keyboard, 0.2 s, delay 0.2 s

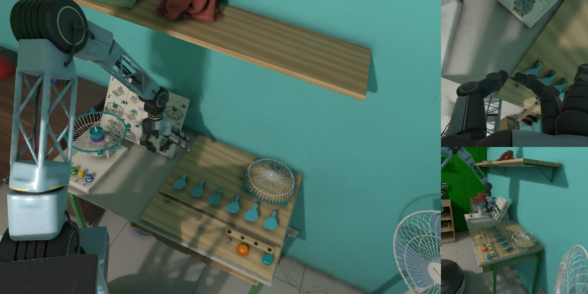R -122 971 913, 8 100 1, 99 -8 14, 12, tips 0 -25 174, 30 122 159, 0 10 174, -30 122 159. Camera 1151, 10 71 70, 99 -14 0

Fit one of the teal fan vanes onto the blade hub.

> d21 f15 s5 e5 z14 middle 0 4 1
